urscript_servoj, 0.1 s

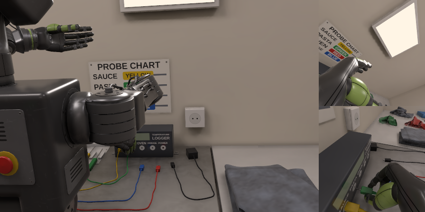R joints 90 7 -118 74 -119 93 -2, 591 -121 852, 51 -3 -86, -7 -100 0, 4, tips 15 32 124, 16 58 126, 7 45 63, -10 43 56, -22 42 51. L joints 75 14 -32 134 42 -79 138, 365 -63 1338, 5 -99 9, -100 -4 9, 96, tips 15 12 123, 21 -106 124, 4 -106 125, -13 -107 122, -28 -104 102. Torso joints 399. Base. Camera -532 -387 1325, 96 11 -25, 10 -99 -5
servoj([1.5627, 0.1211, -2.0633, 1.2972, -2.0760, 1.6284, -0.0306]) # right
rq_move(243) # right
set_thumb([0.015, 0.032, 0.124]) # right
set_index([0.016, 0.058, 0.126]) # right
set_middle([0.007, 0.045, 0.063]) # right
set_ring([-0.010, 0.043, 0.056]) # right
set_little([-0.022, 0.042, 0.051]) # right
servoj([1.3014, 0.2512, -0.5581, 2.3337, 0.7397, -1.3832, 2.4154]) # left
rq_move(0) # left
set_thumb([0.015, 0.012, 0.123]) # left
set_index([0.021, -0.106, 0.124]) # left
set_middle([0.004, -0.106, 0.125]) # left
set_ring([-0.013, -0.107, 0.122]) # left
set_little([-0.028, -0.104, 0.102]) # left
set_torso([0.399])
set_base([0.000, 0.000, 0.0000])

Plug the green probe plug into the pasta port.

servoj([1.5546, 0.1064, -2.0580, 1.2523, -2.0641, 1.6341, -0.0371]) # right
rq_move(255) # right
set_thumb([0.016, 0.044, 0.121]) # right
set_index([0.018, 0.046, 0.121]) # right
set_middle([0.007, 0.044, 0.062]) # right
set_ring([-0.010, 0.043, 0.055]) # right
set_little([-0.021, 0.041, 0.051]) # right
set_base([0.000, 0.000, -0.0003])
